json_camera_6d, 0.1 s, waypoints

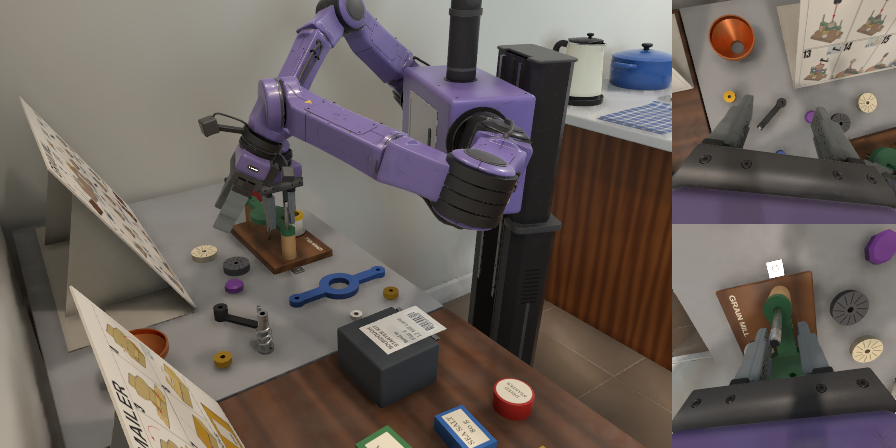R -118 -10 1204, 3 90 43, -85 25 -46, 34. L -187 -18 949, -48 82 31, -16 -43 89, 72. Base. Camera 613, -2 -90 -44
{"right": {"position": [-0.118, -0.010, 1.204], "rotation": [0.523, 0.351, -0.777, -0.852, 0.248, -0.461], "gripper": 0.034}, "left": {"position": [-0.187, -0.018, 0.949], "rotation": [-0.862, -0.376, -0.341, -0.161, -0.434, 0.886], "gripper": 0.072}, "base": [0.000, 0.000, 0.000]}

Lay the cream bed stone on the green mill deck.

{"right": {"position": [-0.119, -0.068, 1.176], "rotation": [0.526, 0.356, -0.772, -0.850, 0.252, -0.463], "gripper": 0.034}, "left": {"position": [-0.192, -0.018, 0.960], "rotation": [-0.859, -0.378, -0.345, -0.164, -0.435, 0.886], "gripper": 0.071}, "base": [0.000, 0.000, -0.001]}
